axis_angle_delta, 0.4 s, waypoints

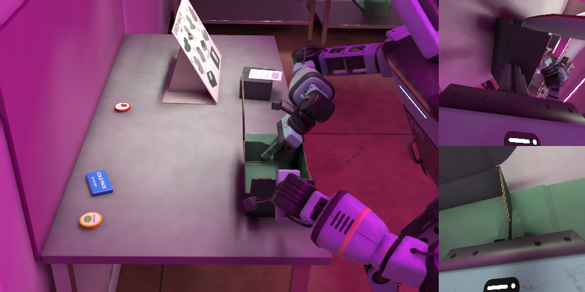R 488 -157 32, 63 -6 -77, -10 -99 0, 3. L 503 142 114, -7 -79 -61, -7 -61 79, 6. Base. Camera 742 1123 888, -8 -84 -54, -100 8 2

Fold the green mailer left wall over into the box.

right position: 0.1 0.1 -0.4; rotation: -0.96 -0.24 -0.13 0.2; gripper: 0.0
left position: -0.3 -4.1 -0.9; rotation: -1.00 0.09 -0.01 2.9; gripper: 5.9
base: 0.0 0.0 0.0
